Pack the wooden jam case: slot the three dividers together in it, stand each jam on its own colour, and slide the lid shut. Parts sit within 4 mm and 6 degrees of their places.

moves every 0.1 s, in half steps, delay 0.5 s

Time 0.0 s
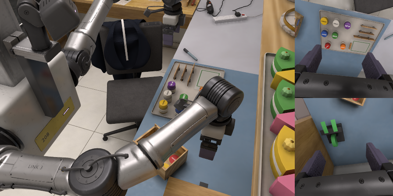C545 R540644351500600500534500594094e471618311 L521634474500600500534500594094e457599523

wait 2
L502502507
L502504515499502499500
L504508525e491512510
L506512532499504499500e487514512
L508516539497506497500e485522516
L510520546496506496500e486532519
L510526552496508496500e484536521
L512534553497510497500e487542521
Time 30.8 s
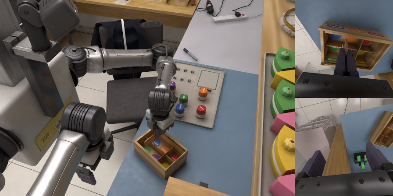C545 R463644335500600500534500594094e433614260 L506691394500600500568500427002e511658474

L501534499
L500536500
L500536500
L499532501
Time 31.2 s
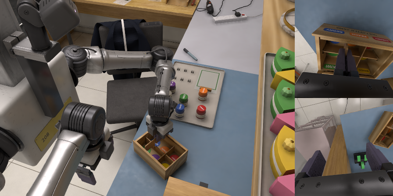C545 R463644335500600500534500594094e433614260 L506698394500600500568500427002e510662475

L500520500
L500510500
hold
hold
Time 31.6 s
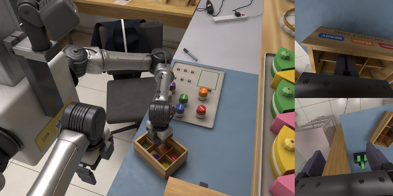C545 R463644335500600500534500594094e433614260 L506707394500600500568500427002e509666475

L500502500500500500516
hold
hold
hold
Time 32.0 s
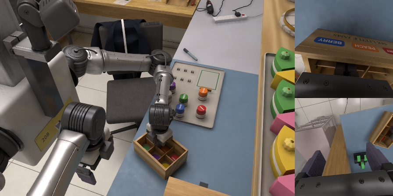C545 R463644335500600500534500594094e433614260 L506710394500600500568500427002e508668476

hold
hold
L500496500
L500478500
L500454500e508472499
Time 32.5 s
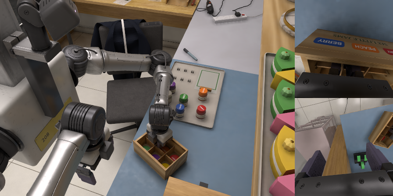C545 R463644335500600500534500594094e433614260 L506710394500600500568500427018e508668476

L502432504e511458502
L508420512500500500532
L522436538
L535462563
L546488584
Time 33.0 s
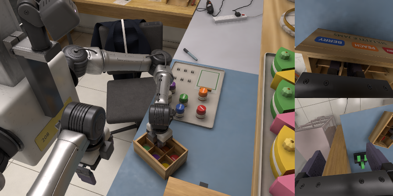C545 R463644335500600500534500594094e433614260 L506709394500600500568500427018e508667476

L551504593
L554510596
L555512594
L555510594
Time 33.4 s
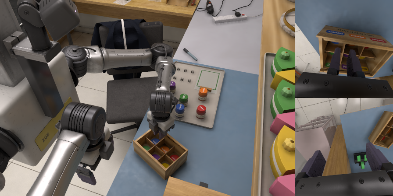C545 R463644335500600500534500594094e433614260 L508694398500600500568500427018e509658479

L552510592
L541508574
L528506549
L514504523
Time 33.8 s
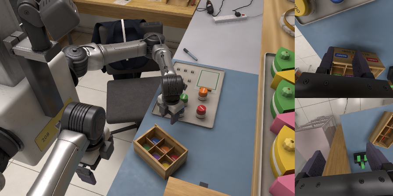C545 R463644335500600500534500594094e433614260 L518693417499600500568500427048e501655496

L505502507
L500500500501500499500
hold
L500502500
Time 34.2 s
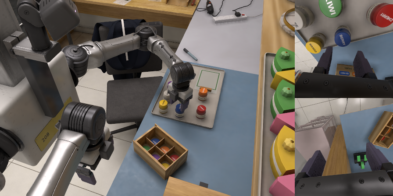C545 R463644335500600500534500594094e433614260 L529695436499600500568500427050e492653508

L500516500
L500532500
L499538499
L499534499
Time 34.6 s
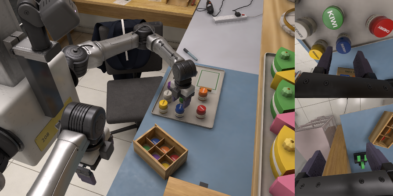C545 R463644335500600500534500594094e433614260 L531696439500600500568500427050e491653510

L499520501
hold
hold
L500500500500500500476
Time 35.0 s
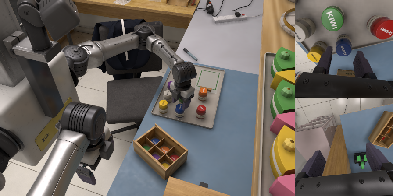C545 R463644335500600500534500594094e433614260 L531698439500600500568500427050e491654510

hold
L501502499
hold
hold
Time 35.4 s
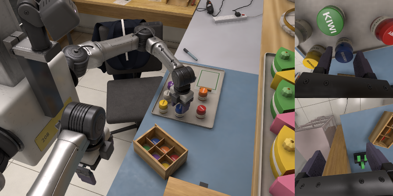C545 R463644335500600500534500594094e433614260 L531704439500600500568500427050e490655510

hold
hold
hold
L500480500e501486501
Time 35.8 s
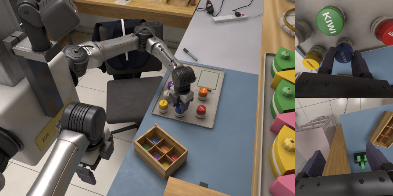C545 R463644335500600500534500594094e433614260 L531704439500600500568500427038e490656510

L499456499
L498428496
L491412489
L475420467501500501500
L461442444
L450470426503500503500
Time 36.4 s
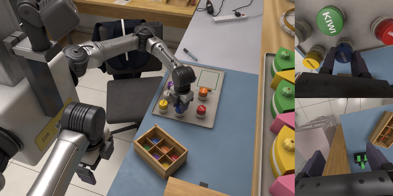C545 R463644335500600500534500594094e433614260 L531703439500600500568500427037e491655510

L441490418502500504500
L437500414503500505500e546502434
L437502414
L441502416503500503500
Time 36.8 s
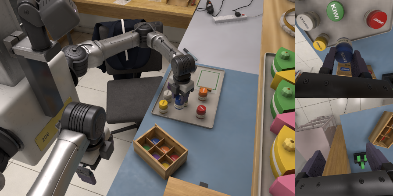C545 R463644335500600500534500594094e433614260 L528686436500600501568500427037e493650508

R500500500 L443504420502500504500e539490420
L454502435502500504500e530482436
L469500456e519494455
L485500478e509500478
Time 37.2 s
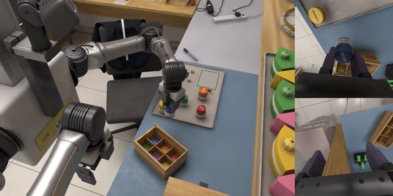C545 R463644335500600500534500594094e433614260 L518682421498600502568503427037e502650496

L494502495500500500500
hold
hold
L503516500
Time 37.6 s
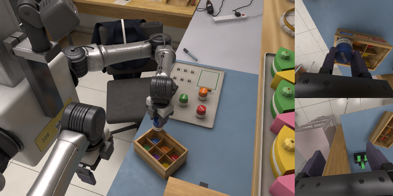C545 R463644335500600500534500594094e433615260 L504683402496600505568507427037e510649480

L503536500
L500554500
L500560500
L500558500
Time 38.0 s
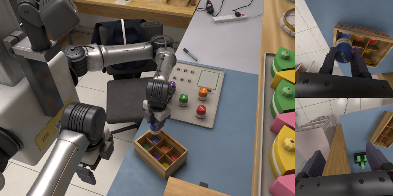C545 R463644335500600500534500594094e433614260 L502683399495600505568507427037e511649477

L501550501
L501540501
L500528500
L500514500
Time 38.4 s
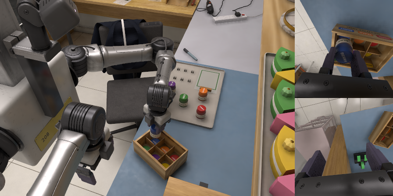C545 R463644335500600500534500594094e433614260 L502690399495600505568507427037e511653478

L500504500
hold
hold
L500502500500500500512
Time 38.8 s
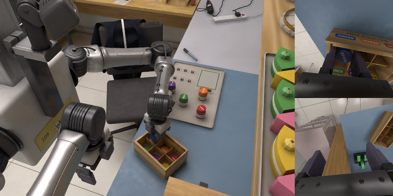C545 R463644335500600500534500594094e433614260 L502701399495600505568507427037e509659478

hold
hold
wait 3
L499490501
L500472500
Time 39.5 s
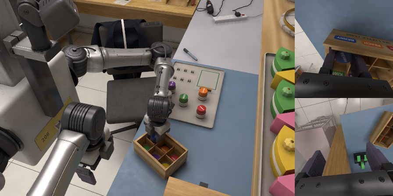C545 R463644335500600500534500594094e433614260 L502703399495600505568507427037e509660479

L502456504
L503446511
L506452532
L512470559499500499500
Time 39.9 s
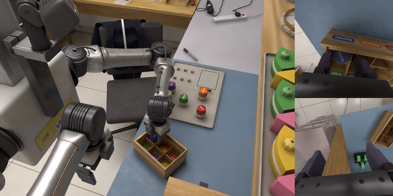C545 R463644335500600500534500594094e433614260 L503703399495600505568507427049e509660479

L516490581497500497500
L518504591497500497500
L520512595497500497500
L521514596497500497500
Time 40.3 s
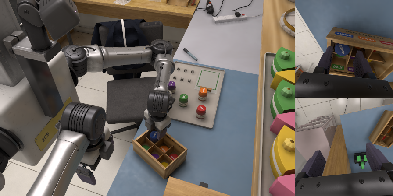C545 R463644335500600500534500594094e433614260 L503697400495600505568507427049e510656479

L521514596
L520512592498500496500
L517510580
L512508559499500499500
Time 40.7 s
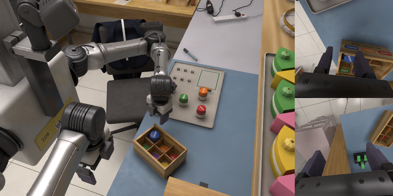C545 R463644335500600500534500594094e433614260 L506691416497600503568504427049e502652496

L508506536
hold
hold
hold
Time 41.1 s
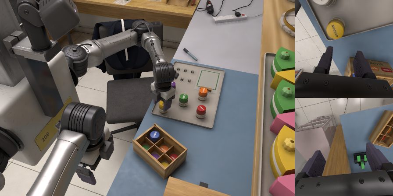C545 R463644335500600500534500594094e433614260 L511694437499600501568501427049e487650515

hold
L500516500
L499532501
L499538501
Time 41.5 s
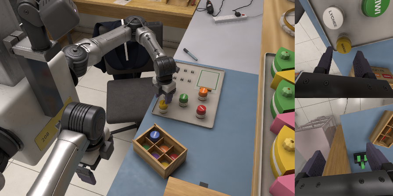C545 R463644335500600500534500594094e433614260 L512696446500600500568500427049e480648521

L500534500499500499477
L500522500
hold
hold
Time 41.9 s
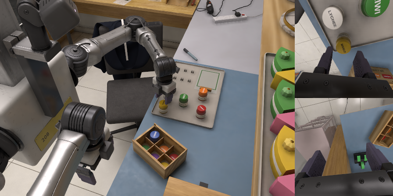C545 R463644335500600500534500594094e433614260 L512697446500600500568500427049e480648520

L500500500
hold
hold
hold
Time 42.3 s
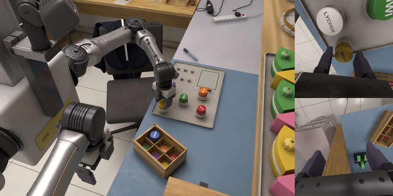C545 R463644335500600500534500594094e433614260 L512703446500600500568500427049e480650521

hold
L500480500
L500454500
L501426493e507474498
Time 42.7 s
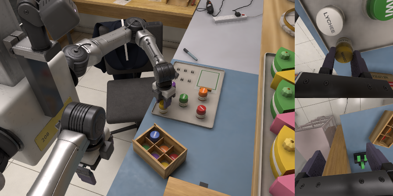C545 R463644335500600500534500594094e433614260 L512704446500600500568500427037e480650521

L500412482
L499420456
L497444428499500499500
L499470405
L498490394499500499500
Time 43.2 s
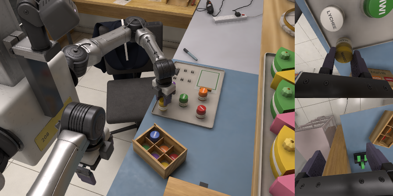C545 R463644335500600500534500594094e433614260 L512697446500600500568500427037e479649521

L498500391497500497500
L496502390
L495502391497500497500e559506397
L495502391e552502396
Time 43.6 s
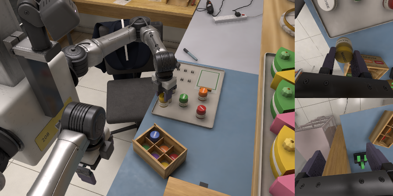C545 R463644335500600500534500594094e433615260 L512682434501600499568499427037e487645515

L496502393496500499500
L496502393
L496502393497502497500
L497502398
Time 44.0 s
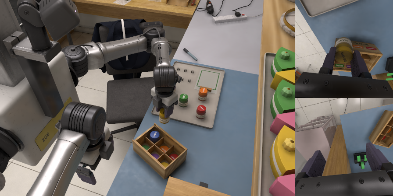C545 R463644335500600500534500594094e433614260 L511682411502600498568497427037e503648495

L498502418497500497500
L498500445
L500500473
hold
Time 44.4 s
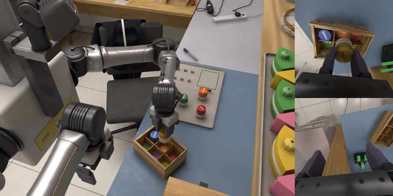C545 R463644335500600500534500594094e433614260 L510683387503600496568495427037e513649472

hold
hold
L497514503
L495532506500498500500
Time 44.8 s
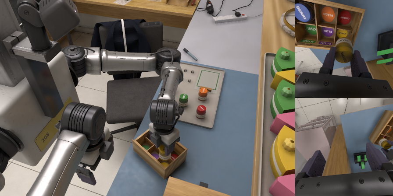C545 R463644335500600500534500594094e433614260 L510683372505600495568493427037e516650454

L496550507
L499562504
L500560500
L501550499e496520502
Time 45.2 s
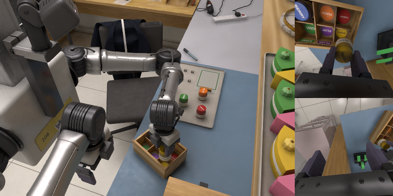C545 R463644335500600500534500594094e433614260 L510683371505600495568493427037e516650453

L500540500
L501528501
L500516500
L500504500
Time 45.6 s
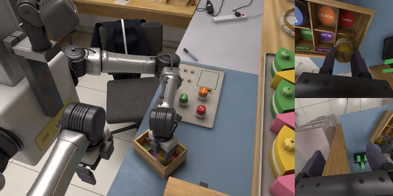C545 R463644335500600500534500594094e433614260 L509695372505600495568493427037e515656455

hold
hold
L500500500500500500512
hold
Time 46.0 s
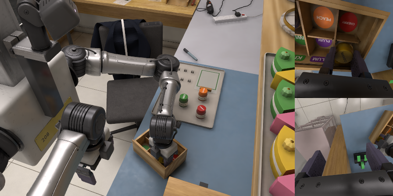C545 R463644335500600500534500594094e433614260 L509703372505600495568493427037e515660455

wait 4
L500488500
L500468500
L506450505
L512442516
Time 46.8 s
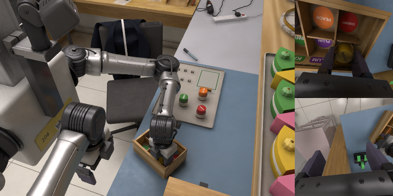C545 R463644335500600500534500594094e433614260 L509703372505600495568493427045e515660455

L526452537501500501500
L543474563
L557494583501500501500
L562504590503500503500
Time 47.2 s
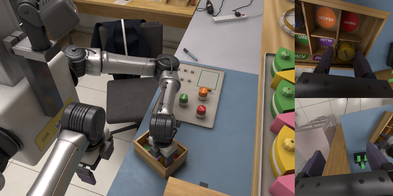C545 R463644335500600500534500594094e433614260 L509700372505600495568493427049e515659455

L565510590
L563510588501500501500
L563508588501500501500e476488567
L563508588503500503500
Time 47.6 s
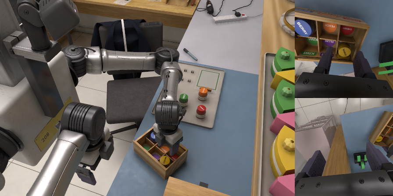C545 R463644335500600500534500594094e433614260 L515690379504600495568494427049e515653463

L563508588
L563510588503500500500
L562510590503500500500
L562508587501500501500
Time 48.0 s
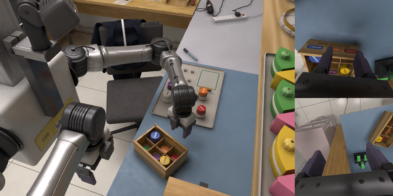C545 R463644335500600500534500594094e433614260 L527692397503600497568496427049e510653480

L555506576501500501500
L540506557
L523504534503500500500
L509502514
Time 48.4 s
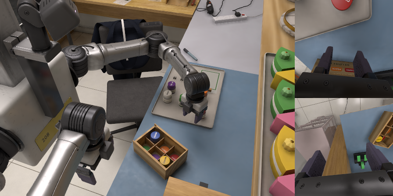C545 R463644335500600500534500594094e433615260 L543694418501600498568498427049e505651492

hold
hold
hold
hold
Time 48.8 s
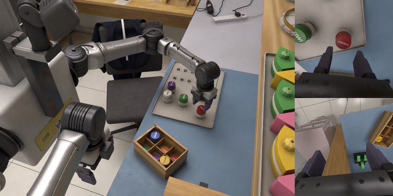C545 R463644335500600500534500594094e433615260 L554695435500600499568499427049e501651497

L500516500
L500532500e497502503
L499540499e499508499
L500534500e499512499
L500522500
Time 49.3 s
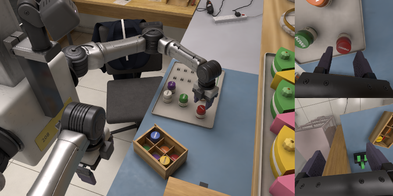C545 R463644335500600500534500594094e433615260 L555695437500600500568500427049e501651498

hold
hold
L500500500500498500477
hold
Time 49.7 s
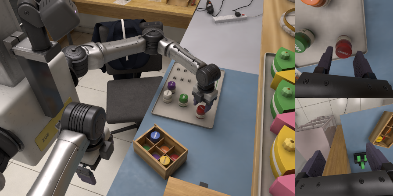C545 R463644335500600500534500594094e433614260 L555701437500600500568500427049e501652498

hold
hold
hold
hold
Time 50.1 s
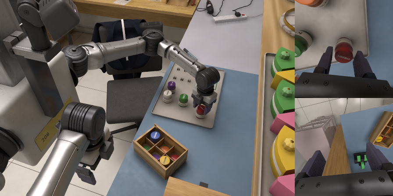C545 R463644335500600500534500594094e433614260 L555704437500600500568500427049e501653497

hold
hold
hold
hold
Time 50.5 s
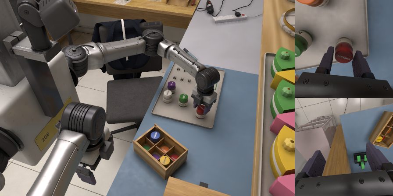C545 R463644335500600500534500594094e433614260 L555704437500600500569500428040e501653497

L500478500
L500452500
L497424495
L491410484
L475420459499502499500
L459444434
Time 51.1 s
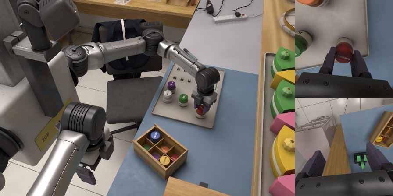C545 R463644335500600500534500594094e433614260 L555704437500600501569500428037e501653497

L446472417497500497500e519490469
L441492407e522494463
L439502406496500499500
L439502406
